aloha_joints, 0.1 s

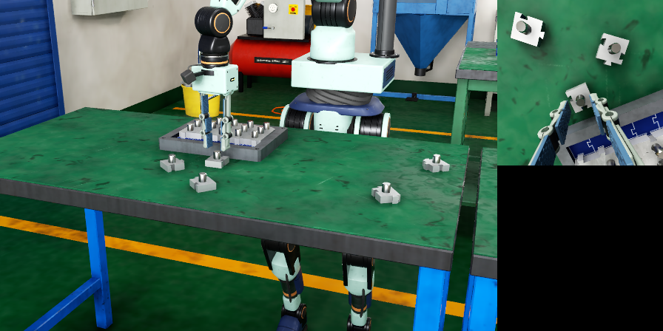R joints 5 42 -16 98 16 42 -22, 523 -152 64, 0 0 -100, -13 -99 0, 37. Torso joints 405. Base. Camera 1763 445 480, -87 -36 -33, -38 92 0
[0.093, 0.739, -0.278, 1.718, 0.283, 0.725, -0.382, 0.27, 0.405, 0.000, 0.000, 0.000]

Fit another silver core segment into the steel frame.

[0.099, 0.764, -0.268, 1.728, 0.291, 0.682, -0.388, 0.20, 0.405, 0.000, 0.000, 0.000]
